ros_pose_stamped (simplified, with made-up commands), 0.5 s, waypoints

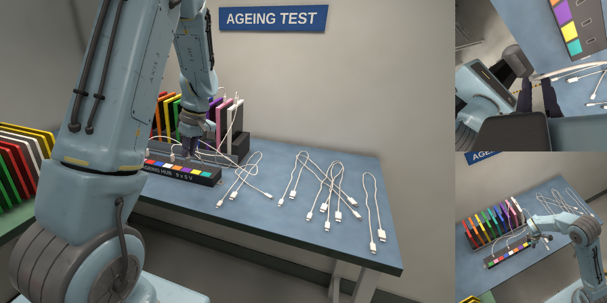R 467 100 949, -16 18 -97, 92 -34 -22, 14. Camera -77 -248 1271, 82 34 -45, 38 -92 0
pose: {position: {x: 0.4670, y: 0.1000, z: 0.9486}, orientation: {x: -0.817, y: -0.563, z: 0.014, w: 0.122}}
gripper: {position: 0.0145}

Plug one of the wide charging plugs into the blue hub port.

pose: {position: {x: 0.5261, y: 0.2278, z: 0.9049}, orientation: {x: -0.695, y: -0.665, z: -0.187, w: 0.202}}
gripper: {position: 0.0000}
